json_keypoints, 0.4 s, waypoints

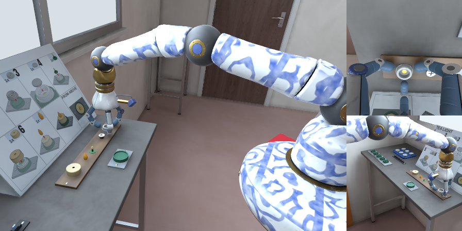R 705 36 12, 0 -1 -100, 14 99 0, 46, tips 0 -31 133, 27 16 133, -27 15 133. Camera 172 584 487, 40 -78 -48, -87 -49 8
{"arm": {"points": [704.6, 36.6, 131.8, 700.5, 3.2, 12.0, 709.5, 68.7, 11.7], "thumb": [0.0, -31.5, 132.7], "index": [26.7, 15.5, 132.5], "middle": [-26.7, 15.5, 132.5]}}

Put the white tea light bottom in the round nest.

{"arm": {"points": [704.3, 36.6, 127.8, 700.9, 6.7, 8.0, 709.0, 65.3, 7.7], "thumb": [0.0, -26.5, 132.7], "index": [21.7, 12.5, 132.5], "middle": [-21.7, 12.5, 132.5]}}
